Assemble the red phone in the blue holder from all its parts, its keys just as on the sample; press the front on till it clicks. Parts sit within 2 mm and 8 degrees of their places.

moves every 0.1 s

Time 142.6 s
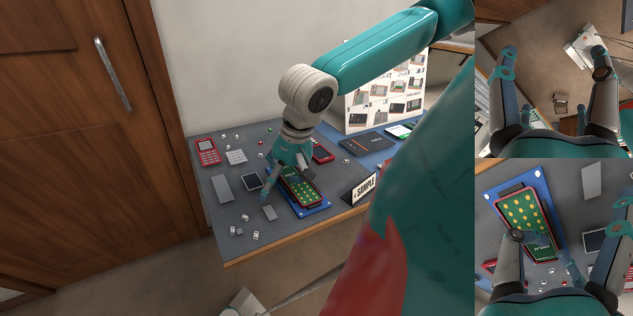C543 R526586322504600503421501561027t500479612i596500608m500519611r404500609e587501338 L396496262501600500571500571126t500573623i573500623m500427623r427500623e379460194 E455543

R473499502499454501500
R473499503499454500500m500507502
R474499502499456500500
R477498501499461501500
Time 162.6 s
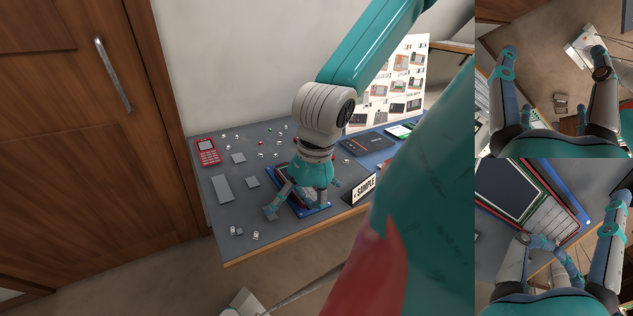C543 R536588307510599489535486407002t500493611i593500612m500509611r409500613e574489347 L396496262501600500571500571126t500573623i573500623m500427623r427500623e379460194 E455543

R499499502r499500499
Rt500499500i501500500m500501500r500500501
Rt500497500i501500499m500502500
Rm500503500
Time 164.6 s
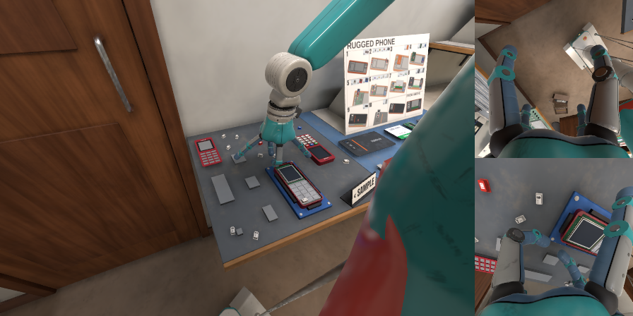C543 R521585339499600497501497400020t500483611i596500609m500517611r404500609e572481349 L396496262501600500571500571126t500573623i573500623m500427623r427500623e379460194 E455543

R482502537504512503500
R489505523502508501500
R495507511501504501500
R499504504
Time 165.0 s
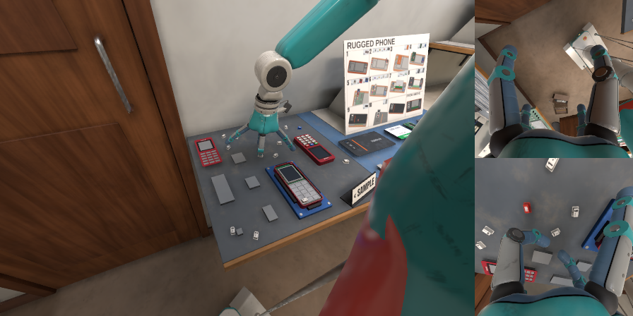C543 R515587351496600500488500401021t500483611i596500609m500517611r404500609e569483349 L396496262501600500571500571126t500573623i573500623m500427623r427500623e379460194 E455543

R500500501501500500500
hold
hold
R503504499t500504500m500496500
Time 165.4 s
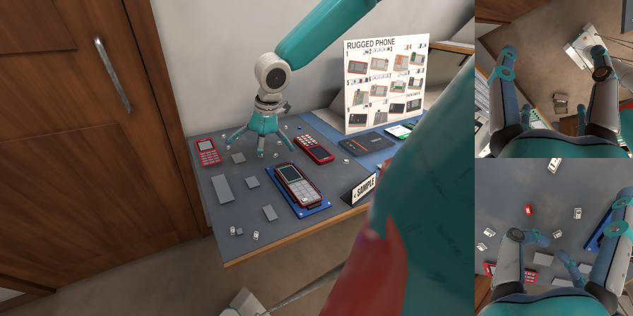C543 R515588351496600501488501401021t500483611i596500609m500517611r404500609e568484349 L396496262501600500571500571126t500573623i573500623m500427623r427500623e379460194 E455543

R505509498t500501500i499500501m500499499r501500501
R505511498t500503500i501500500m500497500r499500500
R503510499t500501500i499500500m500499499r500500501
R502507500t500501500i499500501r501500501
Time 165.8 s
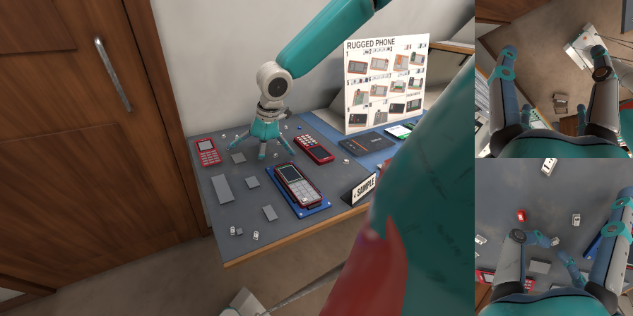C543 R517593351496600501488501401015t500486611i596500609m500514611r404500608e568487349 L396496262501600500571500571126t500573623i573500623m500427623r427500623e379460194 E455543

R501503500i499500500m500499500r501500500
R500501499i501500499m500499500r501500501
Ri502500498r499500499
Rt500501500i502500498r500500501
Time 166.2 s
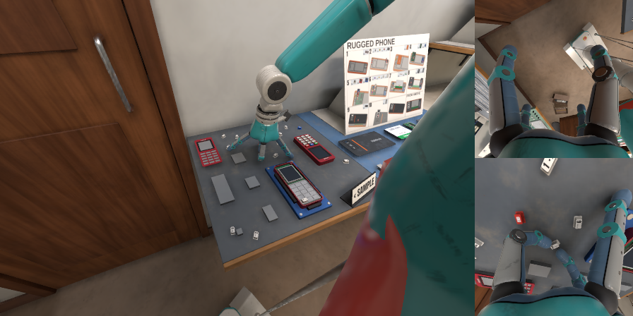C543 R516594351496600501488501401014t500486611i593500611m500514611r404500609e568488348 L396496262501600500571500571126t500573623i573500623m500427623r427500623e379460194 E455543

Rt500503500i503500497m500497500r499500499
Rt500505500m500496500
Rm500496500
Rt500505500m500496500
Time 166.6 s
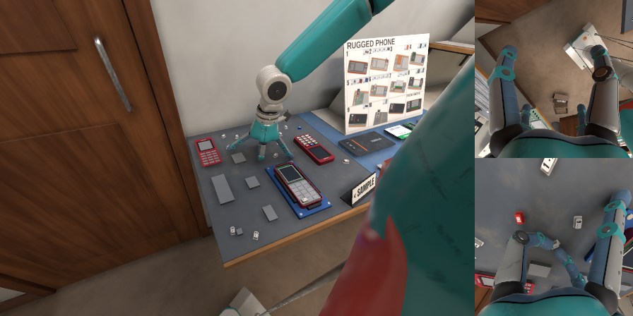C543 R516594351496600501488501401007t500490611i593500612m500510611r404500608e568488348 L396496262501600500571500571126t500573623i573500623m500427623r427500623e379460194 E455543

Rt500505500m500496500
Rt500505500m500496500
Rt500501500m500499500
R501499499t500500499i503500497m500499499r502500501
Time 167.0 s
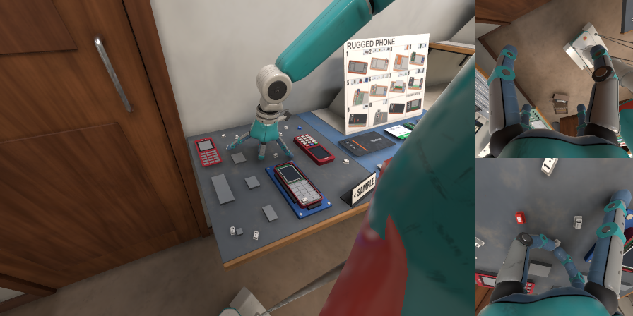C543 R517594351496600501488501401002t500493612i593500612m500509612r404500609e568487349 L396496262501600500571500571126t500573623i573500623m500427623r427500623e379460194 E455543

Ri502500498r502500502
Rr502500502
hold
Rm500499499
hold
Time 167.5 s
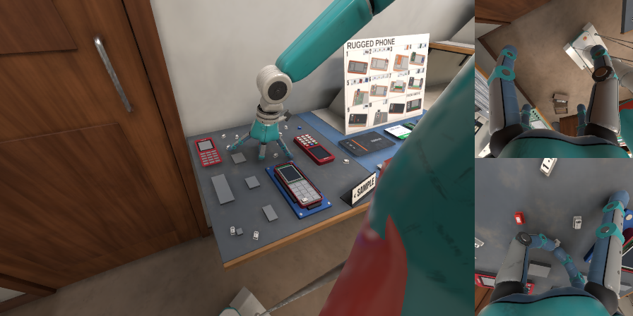C543 R517594351496600501488501401002t500493611i591500613m500509611r405500610e568488349 L396496262501600500571500571126t500573623i573500623m500427623r427500623e379460194 E455543

hold
R500495500
R500490499
R501481499
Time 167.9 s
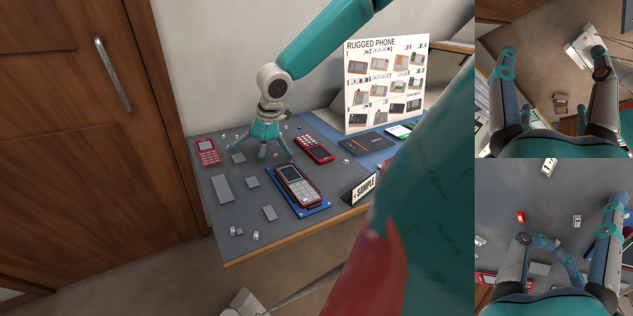C543 R517592351497600501488501401003t500493611i591500613m500509611r406500610e568486349 L396496262501600500571500571126t500573623i573500623m500427623r427500623e379460194 E455543

R502475497500499500500
R506479488499496500500
R511487476497492499500
R517493462496487497500e508493499
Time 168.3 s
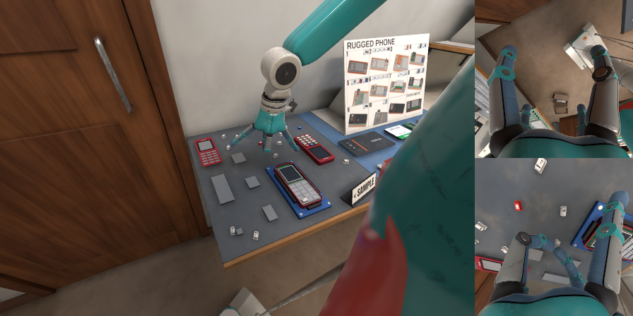C543 R519584345497600499494499400003t500493611i591500613m500509611r406500610e573481348 L396496262501600500571500571126t500573623i573500623m500427623r427500623e379460194 E455543

R522497451496483496500e506497499
R526499445495481496500e506502498
R527500444495481496500e504506498
R523499450496483496500
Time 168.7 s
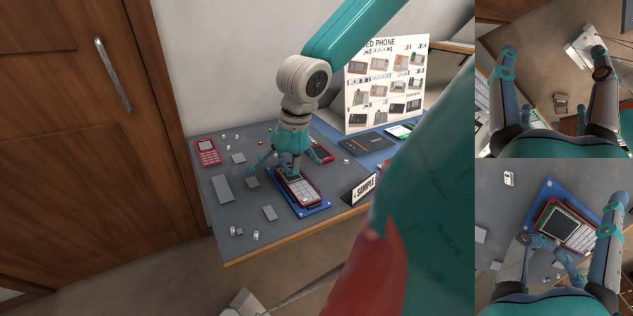C543 R530584323504600492521492403003t500493611i591500613m500509611r406500610e575481348 L396496262501600500571500571126t500573623i573500623m500427623r427500623e379460194 E455543

R518499458496486496500
R512501473497491497500
R507503487499496498500
R503502495
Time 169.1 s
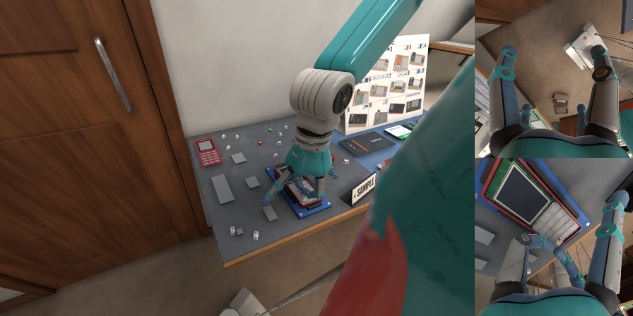C543 R535585310510599490535487407002t500493611i591500613m500509611r406500610e574485348 L396496262501600500571500571126t500573623i573500623m500427623r427500623e379460194 E455543

hold
hold
R500502499
R500505499
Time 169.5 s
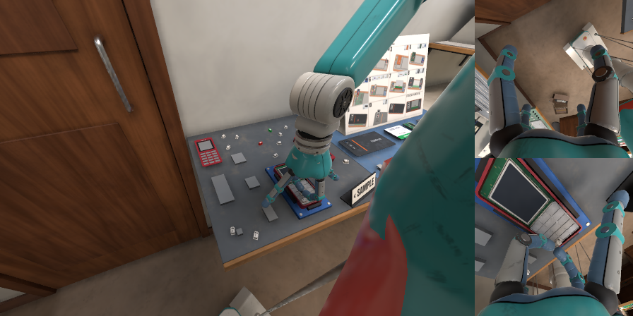C543 R535586309510599490535487407002t500493611i591500613m500509611r406500610e574486347 L396496262501600500571500571126t500573623i573500623m500427623r427500623e379460194 E455543

R501506499
R501505499
R501503499
R500502500
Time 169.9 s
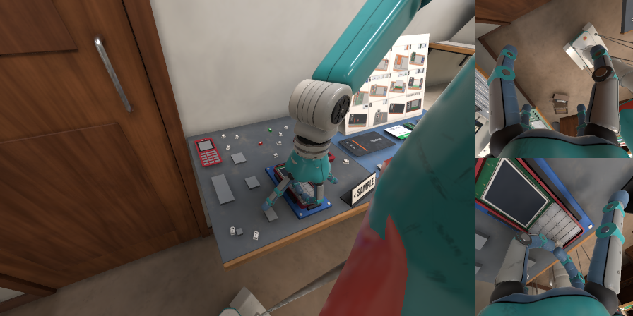C543 R535588309510599490535487407002t500493611i591500613m500509611r406500610e573487347 L396496262501600500571500571126t500573623i573500623m500427623r427500623e379460194 E455543

R499500500
R498499499
R497499500
R498499501i503500498
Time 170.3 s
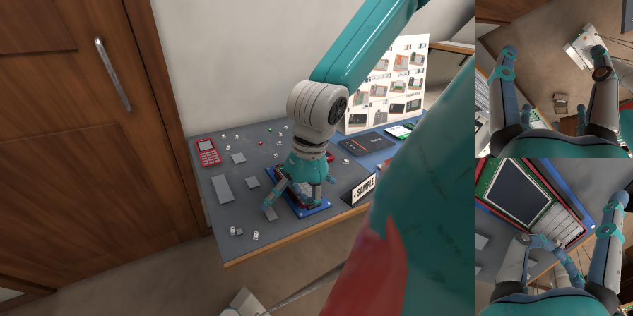C543 R535589309510599490534487407003t500493611i591500613m500509611r406500610e573488347 L396496262501600500571500571126t500573623i573500623m500427623r427500623e379460194 E455543

R499499501i501500499
Rt500499500i501500500m500501500
Rt500497500i499500501m500502500
Rm500503500
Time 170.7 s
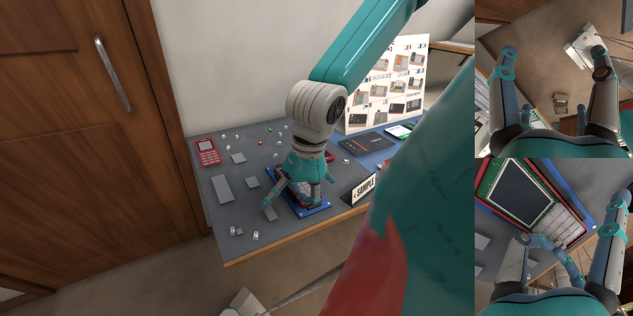C543 R534589310510599490535487407005t500491611i592500612m500510611r406500610e572488347 L396496262501600500571500571126t500573623i573500623m500427623r427500623e379460194 E455543

Rt500497500i501500499m500502500r499500499
Ri503500497
Ri504500497r498500498
hold
hold
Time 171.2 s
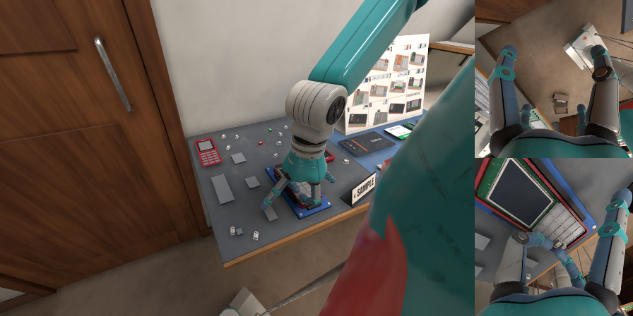C543 R534589310510599490535487407009t500489611i594500611m500511611r406500611e572488347 L396496262501600500571500571126t500573623i573500623m500427623r427500623e379460194 E455543

R499494497500502500500i502500498r497500497
R496490492501505500500
R489489482503514500500i501500499
R482491470505523499500t500497500m500503500
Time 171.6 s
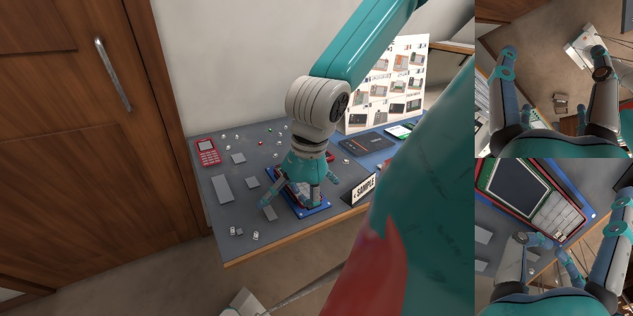C543 R532586306509599491524489404009t500489611i596500609m500511611r406500610e571489347 L396496262501600500571500571126t500573623i573500623m500427623r427500623e379460194 E455543

R476494459506531497500r497500497
R472497453506536496500m500502500
R474498456505534496500
R478499465504528496500
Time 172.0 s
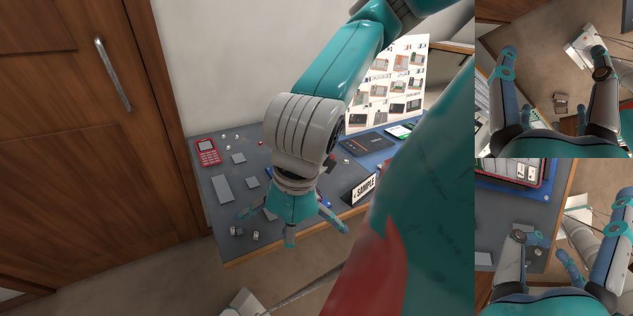C543 R521584290510599494481496402014t500486611i596500609m500513611r406500610e558508343 L396496262501600500571500571126t500573623i573500623m500427623r427500623e379460194 E455543

R486501478503518497500
R494503489502508499500
R498502496501503500500
hold
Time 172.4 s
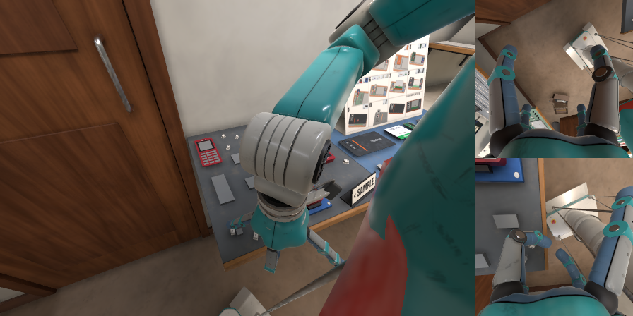C543 R516586281512599496459501409014t500486611i596500609m500513611r406500610e553515339 L396496262501600500571500571126t500573623i573500623m500427623r427500623e379460194 E455543

hold
R501499499
hold
R501504499
R501509500
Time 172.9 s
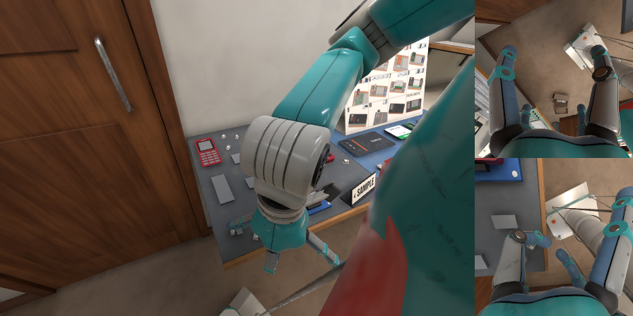C543 R516587281512599496459501409014t500486611i596500609m500513611r406500610e553516338 L396496262501600500571500571126t500573623i573500623m500427623r427500623e379460194 E455543

R501510500
R501509500
R500508499
R500505499
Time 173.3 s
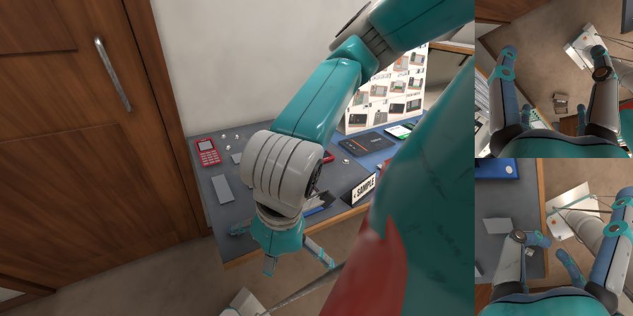C543 R516591281512599496459501409014t500486611i596500609m500513611r406500610e553518337 L396496262501600500571500571126t500573623i573500623m500427623r427500623e379460194 E455543

R500502499
R501501501r497500497
R502500505r497500497
R502500509r497500497
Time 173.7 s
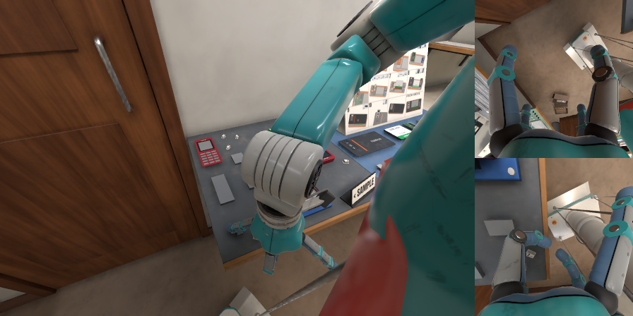C543 R516592283512599496459501409014t500486611i596500609m500513611r404500609e554517337 L396496262501600500571500571126t500573623i573500623m500427623r427500623e379460194 E455543

R502499514r497500497
R503499518r497500497
R503499516r499500498
R502499511
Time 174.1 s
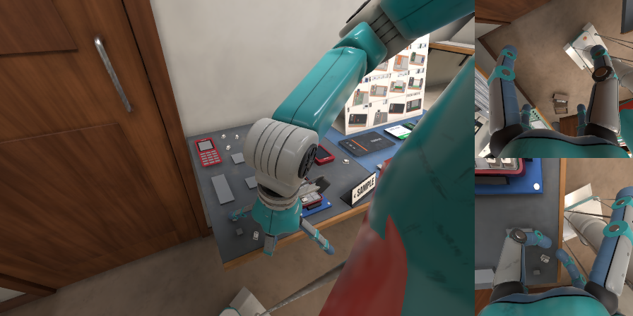C543 R517592289512599496459501409014t500486611i596500609m500513611r403500608e557513340 L396496262501600500571500571126t500573623i573500623m500427623r427500623e379460194 E455543

R502499506
R501498501r497500497
R501495499r497500497
R500491499499501500500t500497500m500503500
